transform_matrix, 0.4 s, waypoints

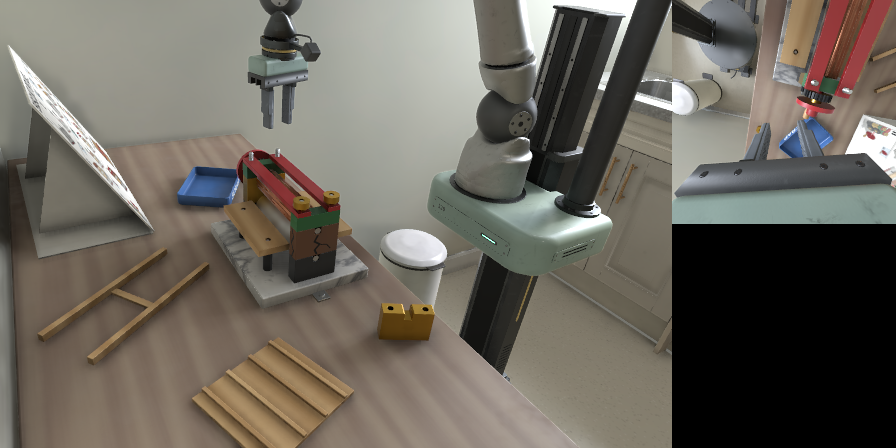R 457 -197 197, 0 0 -100, 95 31 0, 38. Base. Camera 851 637 506, -48 -72 -50, -86 51 8
matrix: -0.309 0.951 0.001 0.457 0.951 0.309 -0.004 -0.197 -0.004 -0.001 -1.000 0.197; gripper: 0.038
base: 0.000 0.000 0.000

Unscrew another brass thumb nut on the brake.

matrix: 0.049 0.999 0.004 0.500 0.999 -0.049 -0.003 -0.060 -0.002 0.004 -1.000 0.215
